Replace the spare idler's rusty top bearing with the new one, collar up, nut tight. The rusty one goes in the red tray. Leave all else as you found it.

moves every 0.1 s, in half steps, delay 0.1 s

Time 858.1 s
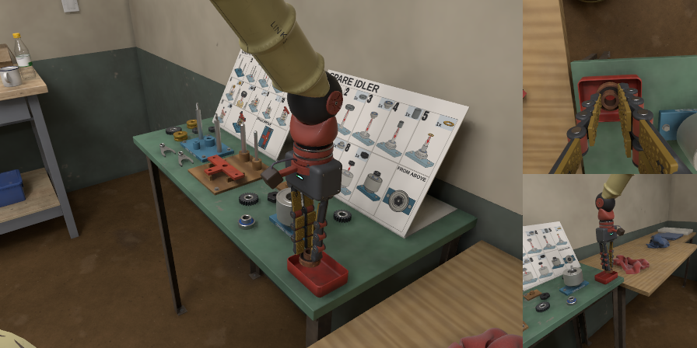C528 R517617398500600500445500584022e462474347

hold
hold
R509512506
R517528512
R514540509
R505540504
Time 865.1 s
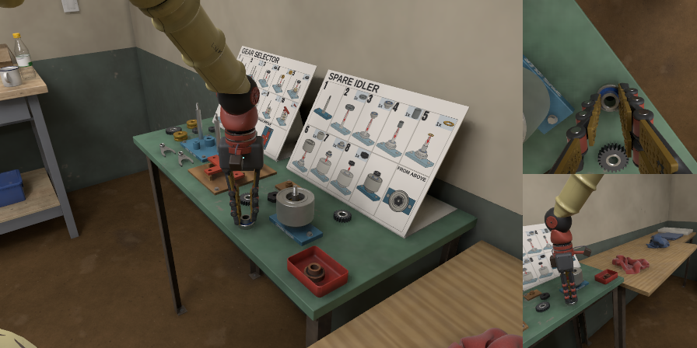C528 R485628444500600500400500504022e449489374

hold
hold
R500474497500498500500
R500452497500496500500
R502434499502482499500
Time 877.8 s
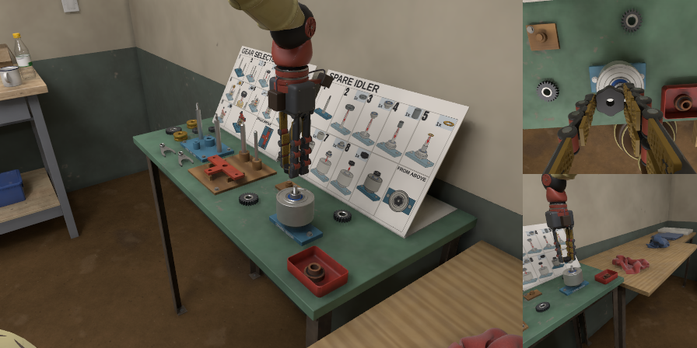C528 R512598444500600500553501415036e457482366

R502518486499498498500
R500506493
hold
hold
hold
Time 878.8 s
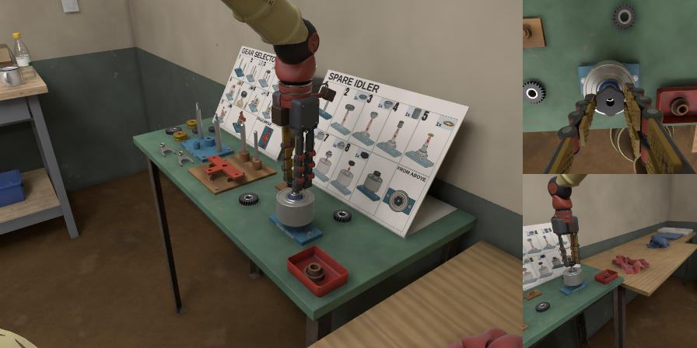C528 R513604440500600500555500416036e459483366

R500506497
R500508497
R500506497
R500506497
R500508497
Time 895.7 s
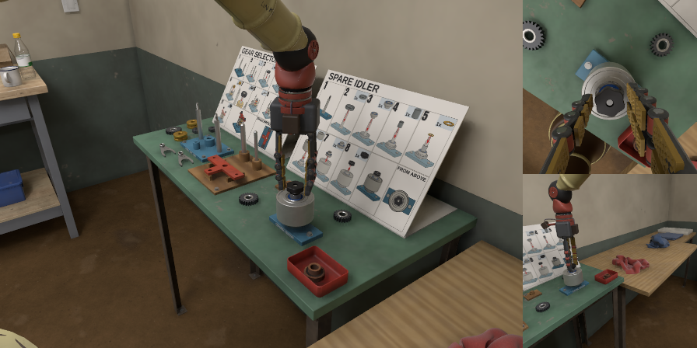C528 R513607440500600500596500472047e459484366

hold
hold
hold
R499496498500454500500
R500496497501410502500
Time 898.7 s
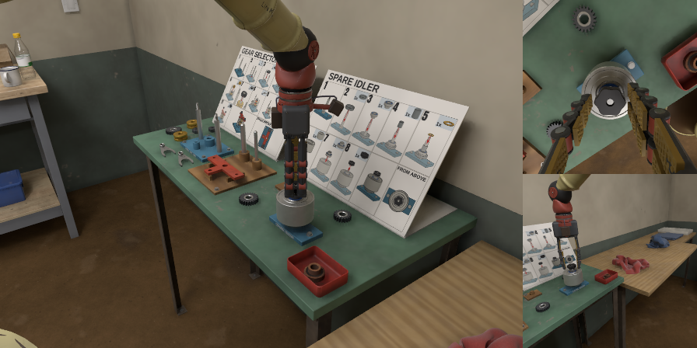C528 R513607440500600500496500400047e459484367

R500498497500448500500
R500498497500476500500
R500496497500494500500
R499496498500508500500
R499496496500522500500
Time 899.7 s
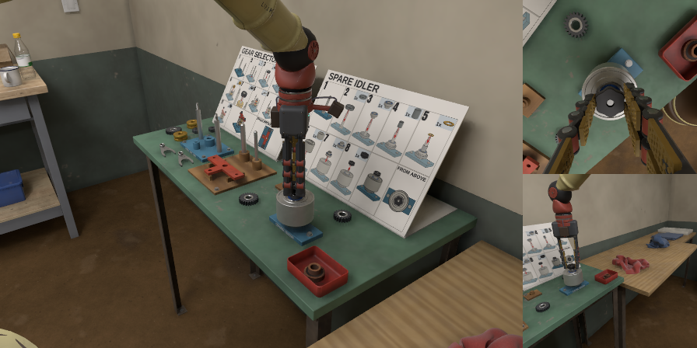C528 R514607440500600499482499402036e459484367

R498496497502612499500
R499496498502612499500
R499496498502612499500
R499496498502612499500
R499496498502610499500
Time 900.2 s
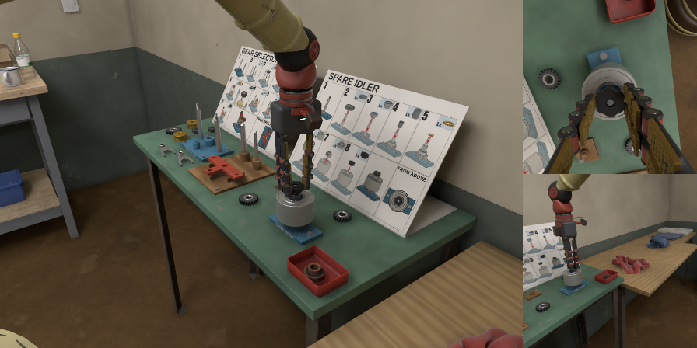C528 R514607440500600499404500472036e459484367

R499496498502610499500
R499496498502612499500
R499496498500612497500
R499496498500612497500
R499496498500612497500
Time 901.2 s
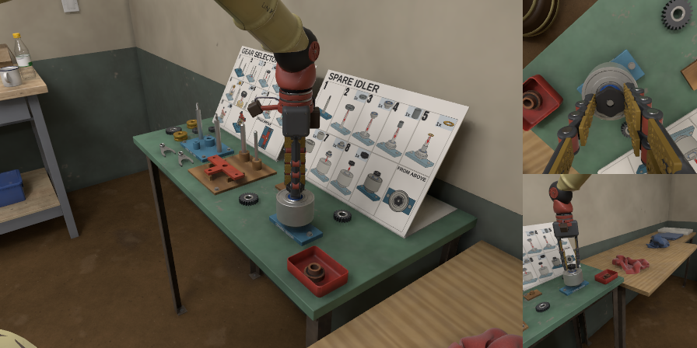C528 R513607440500600500514500599036e460484366

R502496499499612498500
R500496497499612498500
R500496497500612500500
R500496497502612499500
R500496497502612499500
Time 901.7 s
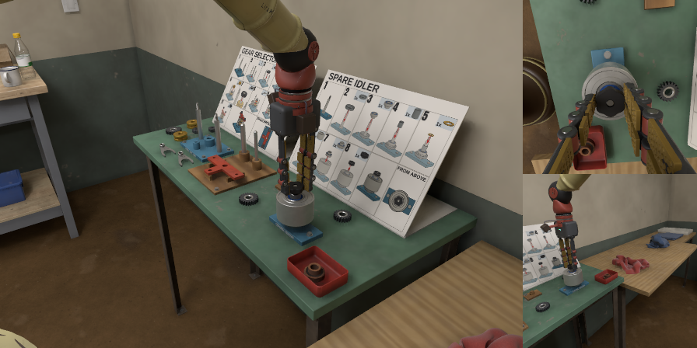C528 R513607440500600500591500542036e459485367

R500496497500606500510
R500496497500580500500
R500496497502550499500
R500496497502524499500
hold
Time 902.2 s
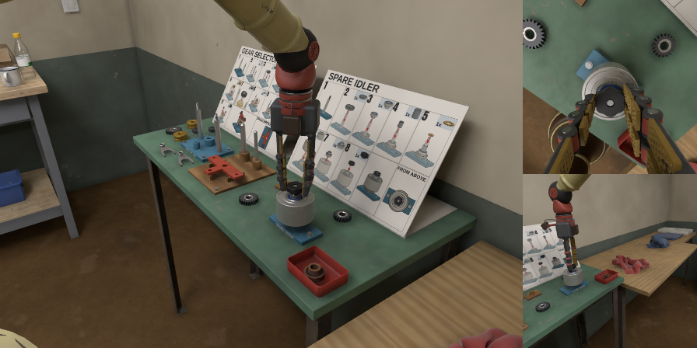C528 R513607440500600500596500473037e460484366

R500496497
hold
hold
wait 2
R500496497500456500500
R500496497500410500500
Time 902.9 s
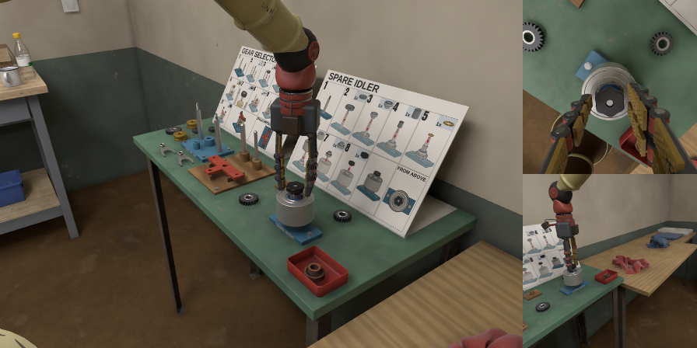C528 R513607440500600500596500471047e459484366

R500496497500388500500
R498498497500386500500
R498498497500386500500
R500496497500386500500
R500496497500386500500
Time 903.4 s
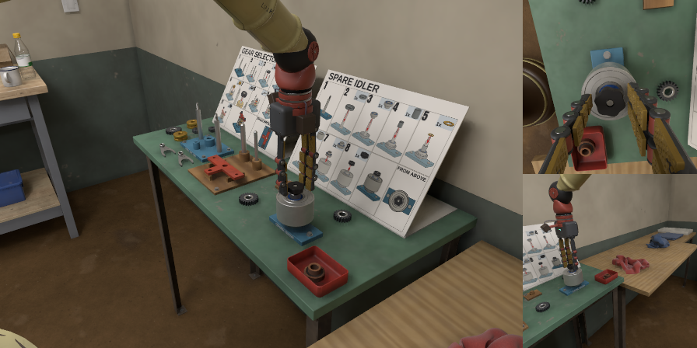C528 R513607440500600500581500559046e459484366

R500496497498386501500
R500496497498386501500
R500496497500386500500
R499498496500388500500
R499498496500388500500
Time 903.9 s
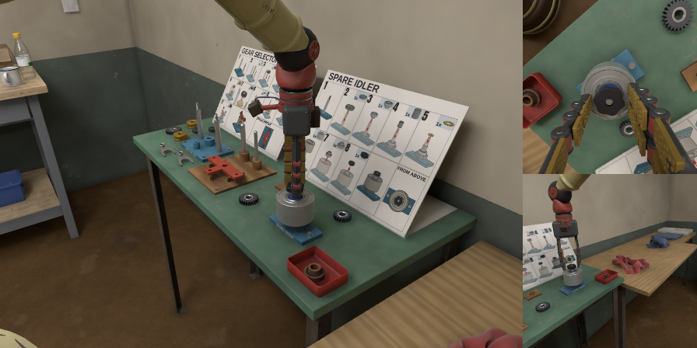C528 R514607440500600500492500600047e459484367

R499496498500386500500
R499496498500386500500
R500496497500386500500
R500496497500386500500
R500496497500386500500
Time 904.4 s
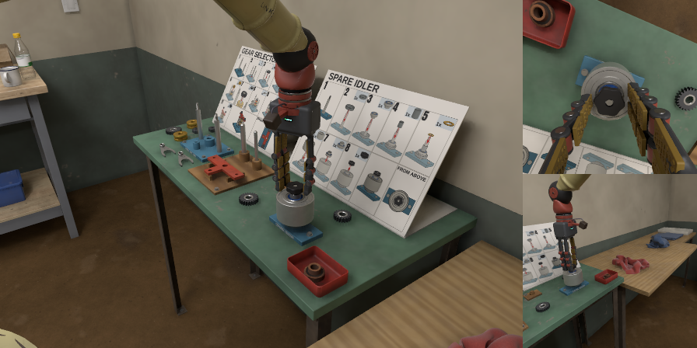C528 R513607440500600500416500554046e459484366

R500496497500386500500
R500496497498388501500
R500496497498392501481
R499498498500418500500
R499498498502450499500
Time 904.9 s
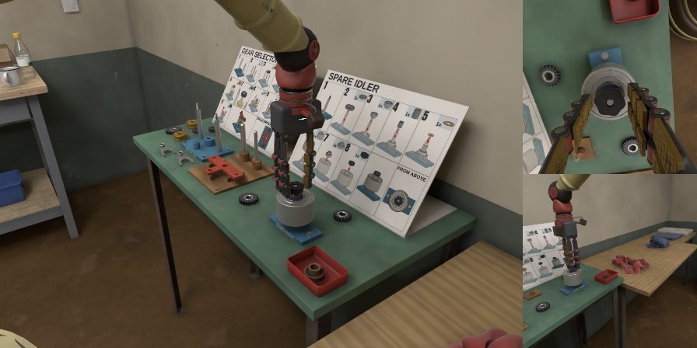C528 R514607440500600499414499449046e460485367

R498498497500478500500
R500496497
R500496497500506500500
R499496496500520500500
R499496496500554500500
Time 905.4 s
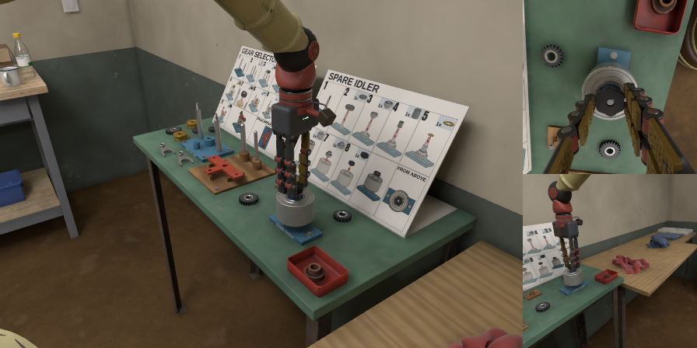C528 R513607440500600499428500431037e459484367

R499496496502588499500
R499496496502606499500
R499496496500608500500
R499496496500608500500
R498496497502610499500
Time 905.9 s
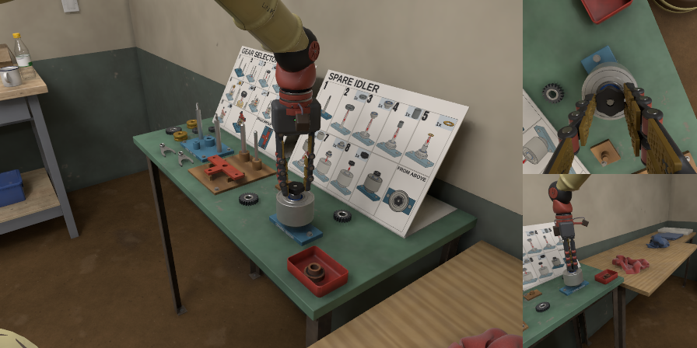C528 R514607440500600500401500488036e459484366

R498496497502610499500
R499496498500608500500
R499496498500608500500
R499496498500608500500
R499496498500608500500
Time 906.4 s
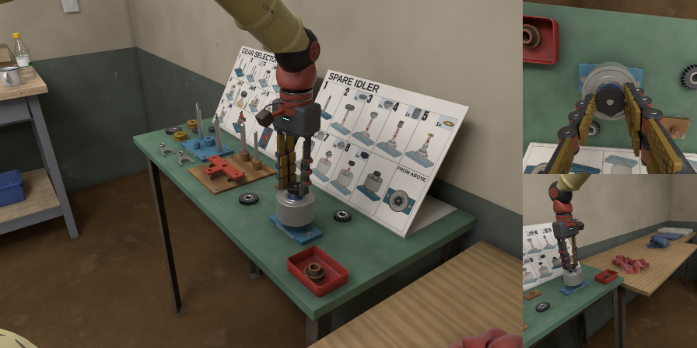C528 R514607440500600500442500581036e460484366

R499496498500608500500
R499496498500608500500
R499496498500608500500
R499496498500608500500
R499496498499608498500
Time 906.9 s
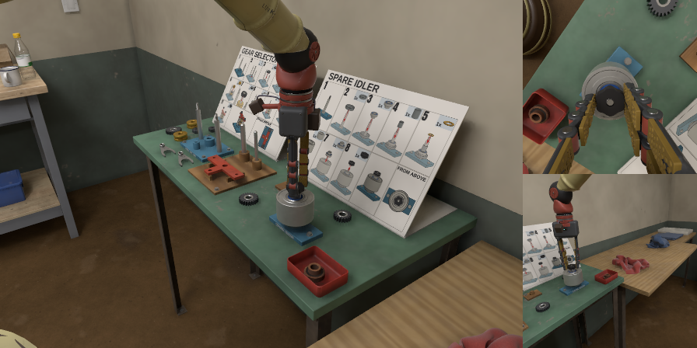C528 R513607440500600500534500594036e460484366

R499496498499608498500
R499496498500604500500
R499496498500582500500
R502496499500556500500
R502496499500542500500
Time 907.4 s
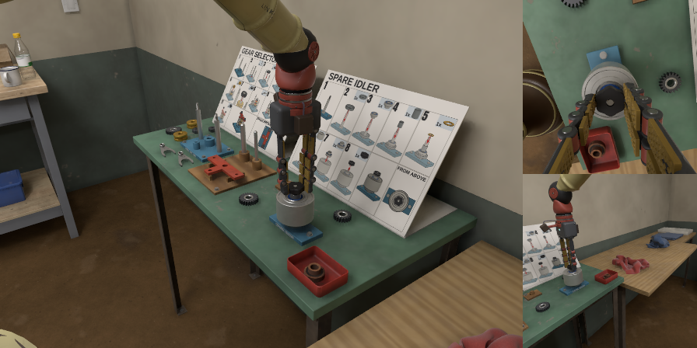C528 R513608440500600499595500532036e459485367

R500496497502540499500
R500496497502540499500
R500496497500540500500
R500496497500542500500
R500496497500540500500
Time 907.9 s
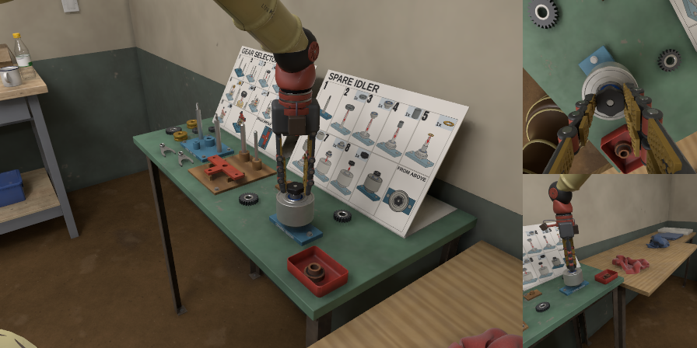C528 R513608440500600500600500497036e460485367

R500496497502526499500
hold
hold
R498496494500504500520
hold
hold
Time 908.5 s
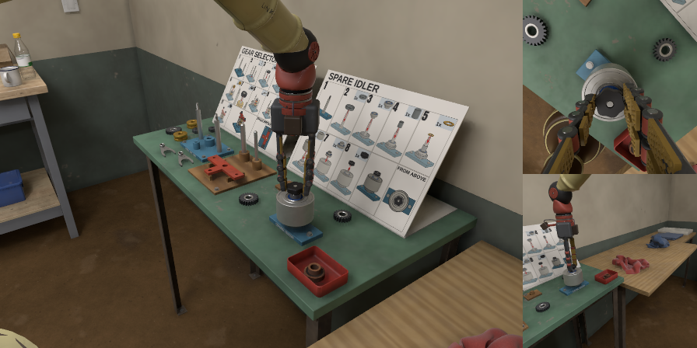C528 R514607441500600500598500480036e459484366

hold
hold
R499496496
hold
hold
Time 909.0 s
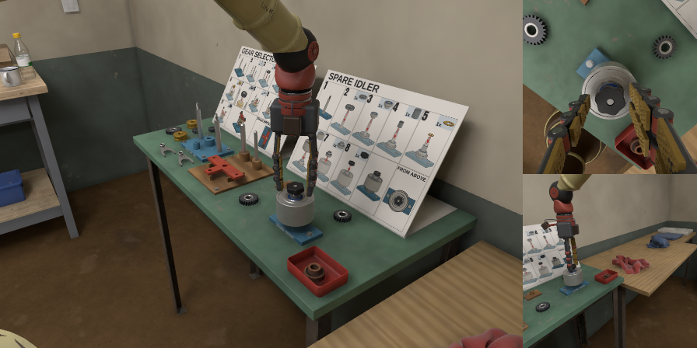C528 R513607440500600500598500479051e459484366

R502494499500500500506
R500478497
R500458497500500500510
R499444498508500501500
R499444498520498503510
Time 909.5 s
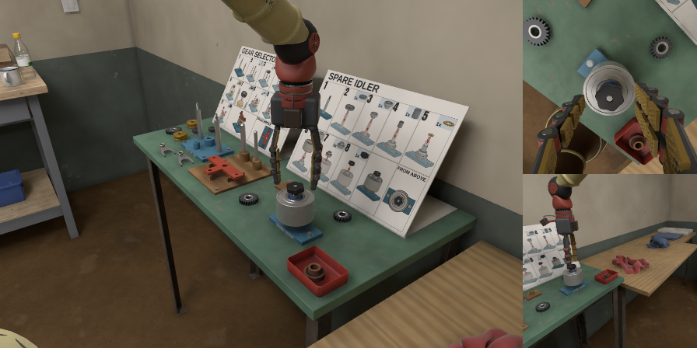C528 R514602440500600501598500479069e459483365

R499446498529498505500
R499448498535496506509
R500448500538496507500
R500448500538494507510
R500446500538494507500
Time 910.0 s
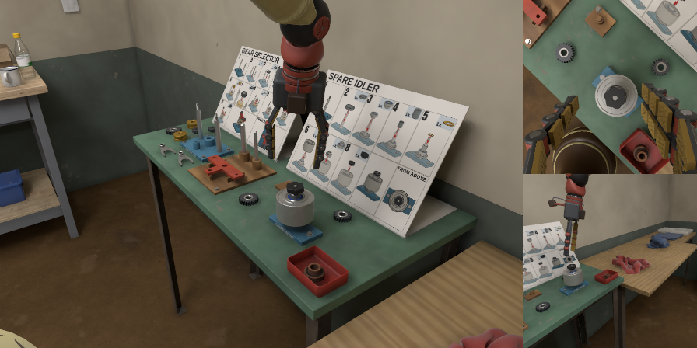C528 R513589441495596528598510483083e456472353

R498446501538492507510
R498448501538490507500
R500448500538490504508
R500450500535490503500
R497456500531490504500
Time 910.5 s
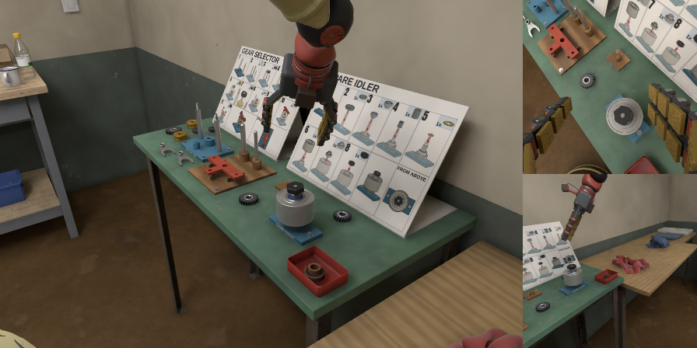C528 R513578441489583554598517494098e455467341

R497472500520494503500
hold
hold
hold
R499496498
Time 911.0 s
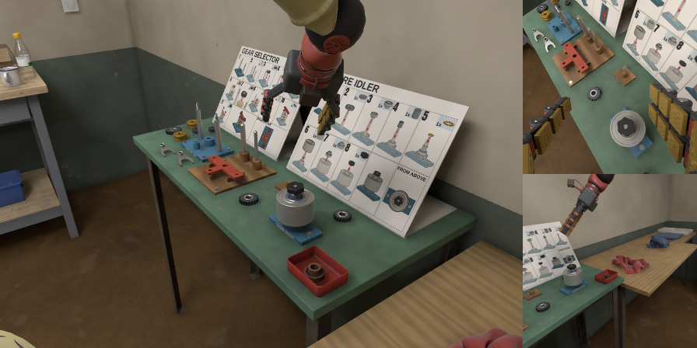C528 R513572442485574565598519501100e455466338

hold
hold
R496496498
hold
hold
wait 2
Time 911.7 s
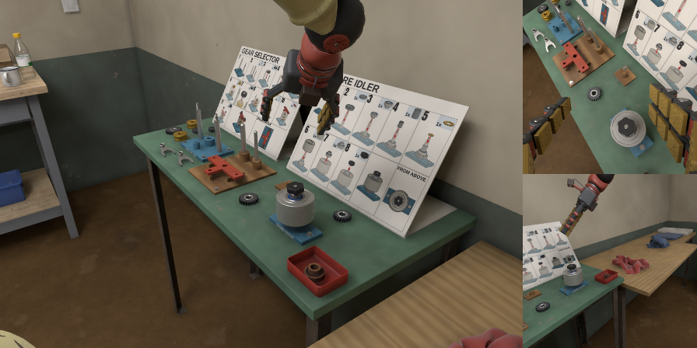C528 R513572442485574565598519501100e455466338

hold
hold
hold
hold
hold
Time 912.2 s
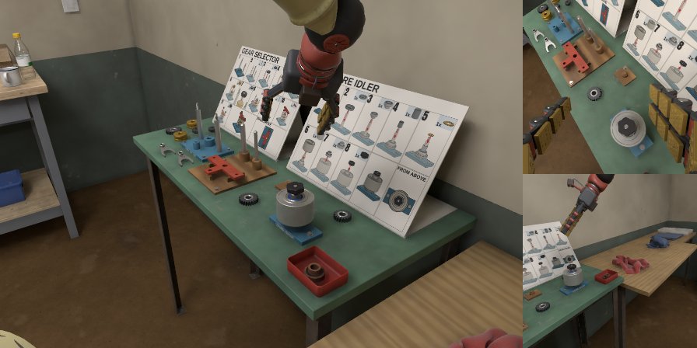C528 R513572442485574565598519501100e455466338

done
